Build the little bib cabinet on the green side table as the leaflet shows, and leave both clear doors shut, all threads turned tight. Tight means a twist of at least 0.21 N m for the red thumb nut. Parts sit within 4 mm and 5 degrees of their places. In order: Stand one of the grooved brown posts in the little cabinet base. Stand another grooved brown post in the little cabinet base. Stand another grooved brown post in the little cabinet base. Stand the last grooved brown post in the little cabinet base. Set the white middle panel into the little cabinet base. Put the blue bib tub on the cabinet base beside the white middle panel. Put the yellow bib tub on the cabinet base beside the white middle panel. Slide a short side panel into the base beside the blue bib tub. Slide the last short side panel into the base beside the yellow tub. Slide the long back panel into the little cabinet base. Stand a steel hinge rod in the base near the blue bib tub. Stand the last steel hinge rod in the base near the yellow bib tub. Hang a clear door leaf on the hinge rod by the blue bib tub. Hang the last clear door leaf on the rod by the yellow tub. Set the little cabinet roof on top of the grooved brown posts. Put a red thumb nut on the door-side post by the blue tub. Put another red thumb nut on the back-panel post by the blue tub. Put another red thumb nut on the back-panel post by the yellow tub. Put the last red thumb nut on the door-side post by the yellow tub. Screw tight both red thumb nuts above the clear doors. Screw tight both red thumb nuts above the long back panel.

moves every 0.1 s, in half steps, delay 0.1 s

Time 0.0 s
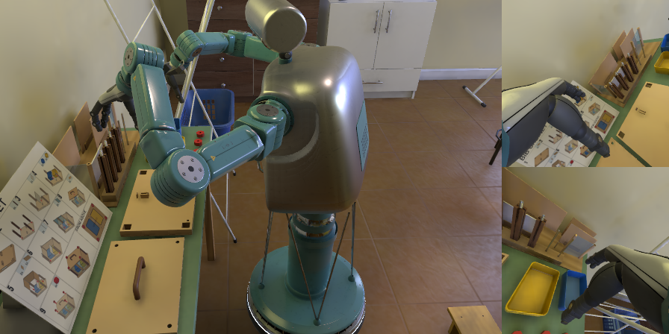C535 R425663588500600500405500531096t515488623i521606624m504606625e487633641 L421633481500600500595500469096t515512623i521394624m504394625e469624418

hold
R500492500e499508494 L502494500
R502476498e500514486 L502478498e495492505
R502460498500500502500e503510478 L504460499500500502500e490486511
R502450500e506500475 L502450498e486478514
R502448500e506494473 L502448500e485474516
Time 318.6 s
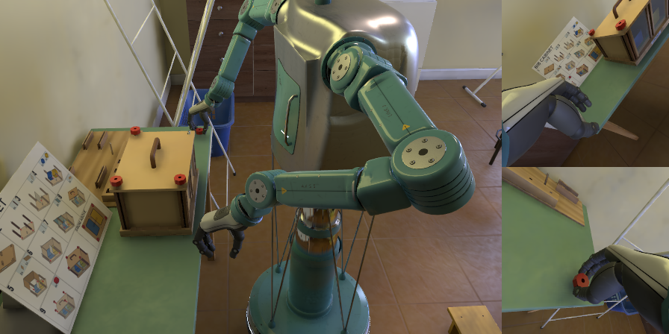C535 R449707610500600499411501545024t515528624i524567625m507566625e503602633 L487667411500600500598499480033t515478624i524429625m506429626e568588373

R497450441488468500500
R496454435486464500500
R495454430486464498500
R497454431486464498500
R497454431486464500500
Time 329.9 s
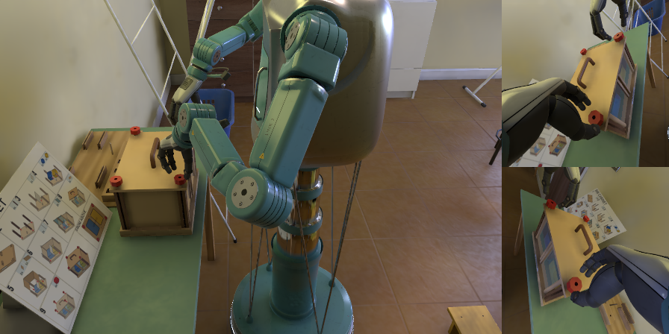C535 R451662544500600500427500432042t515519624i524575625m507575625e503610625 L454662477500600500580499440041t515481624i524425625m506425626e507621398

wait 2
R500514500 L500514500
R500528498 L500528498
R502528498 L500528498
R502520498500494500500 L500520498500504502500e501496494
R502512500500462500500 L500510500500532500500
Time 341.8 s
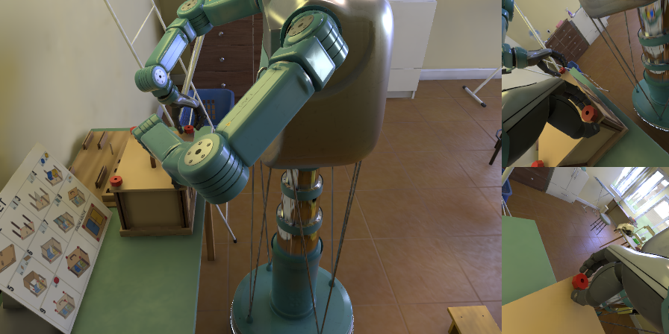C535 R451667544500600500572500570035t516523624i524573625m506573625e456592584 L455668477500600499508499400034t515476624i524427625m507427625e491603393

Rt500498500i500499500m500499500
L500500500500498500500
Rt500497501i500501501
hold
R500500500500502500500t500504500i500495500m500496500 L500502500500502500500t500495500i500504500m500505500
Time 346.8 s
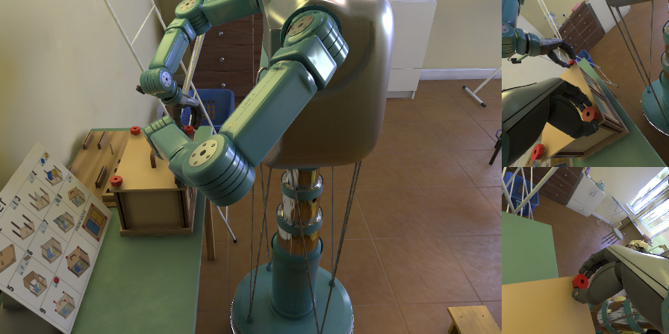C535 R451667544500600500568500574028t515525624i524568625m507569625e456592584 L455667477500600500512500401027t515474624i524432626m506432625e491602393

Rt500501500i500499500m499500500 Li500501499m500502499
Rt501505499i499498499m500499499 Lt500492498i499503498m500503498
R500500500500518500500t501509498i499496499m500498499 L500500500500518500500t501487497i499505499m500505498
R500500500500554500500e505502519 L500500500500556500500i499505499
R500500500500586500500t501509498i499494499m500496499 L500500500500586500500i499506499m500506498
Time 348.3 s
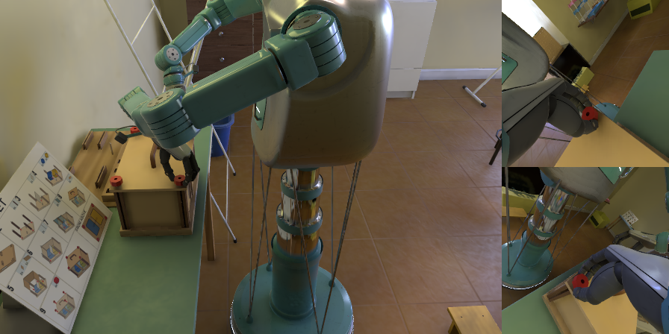C535 R451667544500600500524500403024t515527624i524566625m506566625e480594621 L455668477500600500412500547024t516473624i524434625m506434625e464598433

R502500498500568500500t501505499i499497499m500498499 L500498500500568500500t500495499i500502500m500503499
R502498498498534500500t499500500i500501500m500500499 L500500500500534500500t500501500i500499500m500499500
Rt500499500m500501500 L500500500500512500500
Rt500498500i500502500m500502500 L500500500500502500500t500502500i500498500m500498500
R500500500502474500500t501498500i500502500m500503500 L500500500500474500500t500502500i500498500m500498500
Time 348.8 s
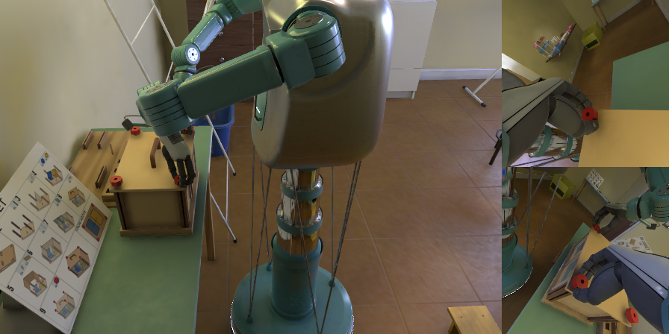C535 R451667544500600500493500400027t514525624i524568625m506567624e484592625 L455668477500600500432500574027t516474624i524432625m506432625e463596437

R500502500502438500500t500496500i500504500m500504500 L500500500500438500500t500504500i500496500m500496500
R498500498500414500500t500495500i500506500m500506500 L498500498500414500500t499506500i500495500m500494500
R500500498498406500500t500496500m500505501 L500502498500406500500i500495500e515512454
R500500498500404500500t501497500 L500500500500402500500
R500500500500402500500 L500500500500402500500
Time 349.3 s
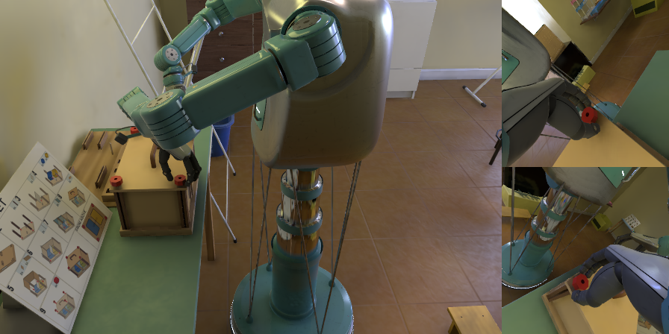C535 R451668544500600500553500415039t514520624i524574625m506574625e476594617 L455668477500600500402500518039t516480624i524426625m506426625e465598430

R500500500502402500500e445500427 L500500500500402500500
R500500500502402500500 L500500498500404500500
R500500500502402500500 L500500498500404500500e542506424
R500500500502402500500 L500500500500402500500
R500500500502402502500e467490436 L500500500500402500500
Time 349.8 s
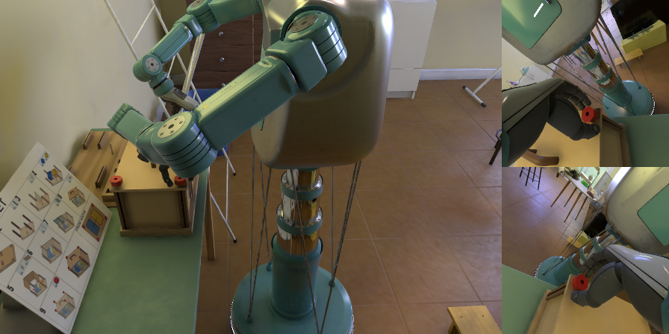C535 R451667544500600500599500489040t515519624i524575625m506574625e463595599 L454668477500600499425500434040t516481624i524425625m506425625e474602412

R500500500500402500500 L502500498500404500500
R500500500500404500500t500502500i500499500m500499500 L502500500502404502500t500498500m500501500
R500500500500406500500t500506499i499496499m500497499e484486459 L500500500502406502500t500494499i500503500m500503499
R500500500502424500500t500502500i500499500m500499500 L500498502502424500500t500498500i500501500m500501500
R500500500502460500500t500506499i500497499m500497499 L502498502502460498500t500495499i500503499m500503499
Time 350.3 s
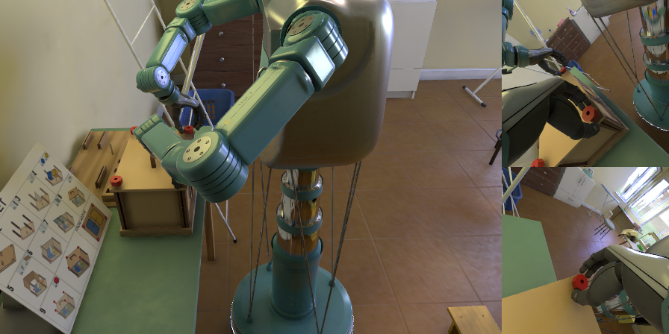C535 R451667544500600500568500573035t515523624i524572625m506572625e456592584 L454667477500600500507500400035t516477624i524427625m506427625e490602394

Rt500499500i500501500m501500500 Lt499501500i500501500m500501500
Rt500504500i500498500m500498500 Lt500496500i500502500m500503500
Rt500497501i500501501m500501501 L500502500500500500500t499503501i500500501m500499501
hold
Li500499500
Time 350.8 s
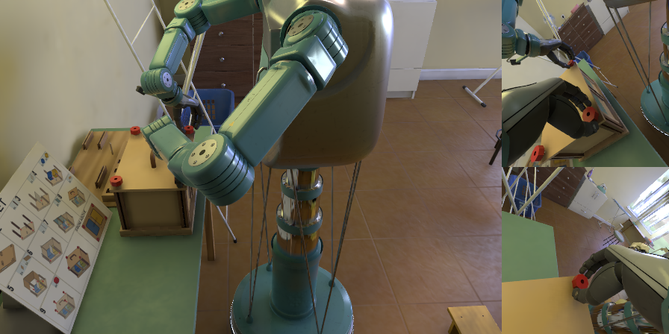C535 R451667544500600500565500576034t515523624i524572626m506572625e456592583 L455667477500600500512500401034t515478624i524428626m506428626e491602393

Lt500501500
R500502500500502500500
R500502500500506500500
R502502500500508500500t500505500i500494500m500495500 Lt500495500i500505500m500506500
R502502500500508500500 L500500500500504500500
R500500500498506500500t500505500i500494500m500494500 L500500500500506500500t500495500m500506499
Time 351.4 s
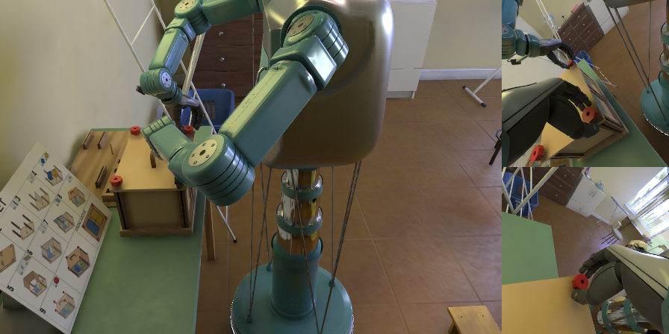C535 R451668544500600500568500573031t515524624i524570626m506570626e456592583 L455668477500600500512500401031t515476624i524430625m506430626e491602393

Rt500500499i500498500m500499500 Lt500499500m500501499
Rt500504499i500497499m500498499 Lt500496499i500502500m500503499
R500500498t501510498i499495498m500496498 Lt501491498i499504499m500505499
R500500498500518500500t501513497i499494498m500495498 L500500500498518500500t501488497i499505499m500506498
R500500500500558500500 L500500500498556500500
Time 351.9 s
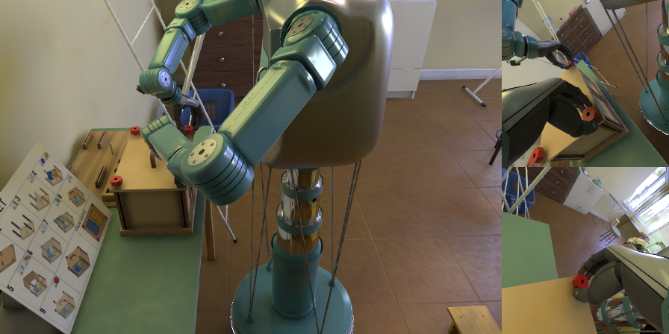C535 R451668544500600500570500571025t515527624i524567625m506566625e457592584 L455668477500600500508500400025t515473624i524433625m506433625e489602394

R500500502500590500500t502512497i499493498m500495498 L500500500500588500500t500488497i499506499m500507498
R500500502500604500500e520508552 L500500502500604500500
R500500500500608500500t503510498m500496499 L500500500500610500500
R500500500500610500500t503511498m500495499 L500500500500612500500e437492581
R500500502500610500500 L500500500500612500500
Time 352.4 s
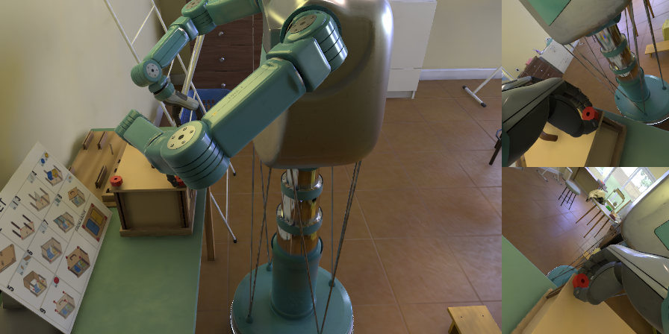C535 R451668544500600500600500504024t514527624i524566625m506566625e461595594 L455668477500600500439500421024t516473624i523433625m507434625e478602406

R500500502500610500500t503512497e548498580 L500500500500610500500
R502500500498610500500 L500500500500610500500
R502500500498610500500 L500500500500610500500
R502500500500608500500e560488572 L500500500498608502500e471482568
R502500500500602500500 L500498500498602502500
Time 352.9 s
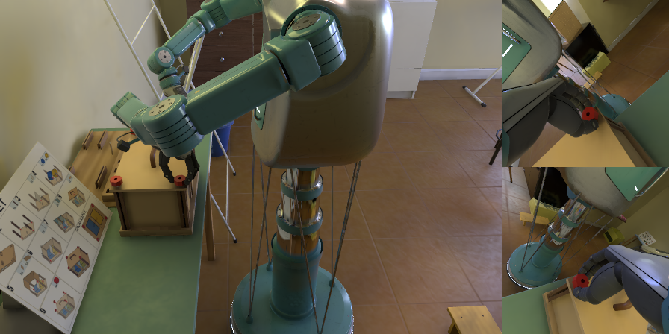C535 R451668544500600500556500417024t514527624i524566625m506566625e474595615 L455668477500600501401500510024t516473624i523433625m507434626e466599427

R502500500500592502500t503510498i499494499m500496499 L500498500500594500500t498492498i500504499m500505498
R502500498498564502500t501504499i500497499m500498499 L500498500500564500500t499496499i500502499m500502499
R502498498498530500500t500499500i500501500m500501500 L500500500500530500500t500501500i500499500m500499500
R500500498498510500500t500499500 Lm500499500
R500500500500500500500t500499500i500502500m500502500 Lt500502500i500498500m500498500
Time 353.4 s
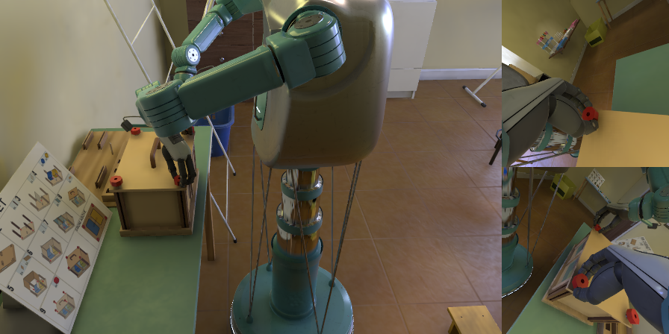C535 R451668544500600500492500400025t514526624i524567625m506566625e484592625 L455668477500600500429500570026t516474624i524433625m507433626e463596436

R502500500500470500500t500498500i500502500m500503500 L500500500500472500500t500502500i500497500m500498500
R500500500500436500500t500496500i500505500m500505500 L500500500500436500500t500505500i500495500m500495500
R498500498500414500500t501494500i500506500m500507500 L500500498500412500500t500505500i500494500m500493500e512510463
R500500498500404500500 L500500498500404500500t499504500i500496500m500495500
R500500498500402500500 L500500500500402500500
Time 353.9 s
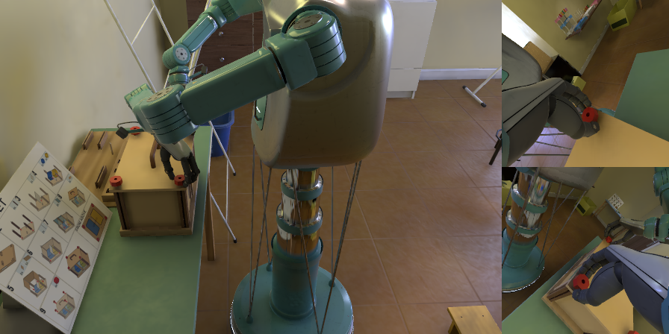C535 R451668544500600500538500407037t514521624i524573625m506573625e476594617 L454667477500600500405500531038t516479624i524426625m507426626e465598430

R500500500500402500500e442504432 L500500500500404500500
R500500500502402500500i499500500 L500500500500404500500t500501500e531508428
R498500500502402500500 L500500500500402500500t500501500
R498500500502402502500 L500500498500402500500
R500500500500402502500 L500500498502404500500
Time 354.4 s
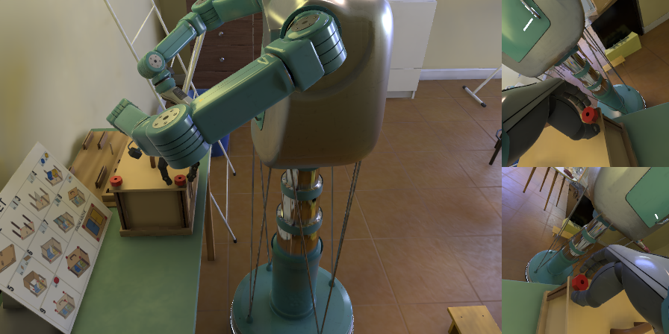C535 R451668544500600500596500472041t515519624i524575625m506575625e463595599 L454667477500600499417500444040t515481624i524425625m507425626e474601411

R500500500500402500500e469490437 L500500500502404500500e552498427
R500500500502402500500 L500500500500402500500i500501500m500502499
R500500500502402502500t501502500m500499500 L502500500500402500500t500498500
R500500500500404500500t501506500i500497500m500497500 L502500500500404500500t500494499i500503499m500504499
R500500500500428500500t500502500i500499500m500499500e488486472 L502500502502428500500t500498500i500501500m500501500
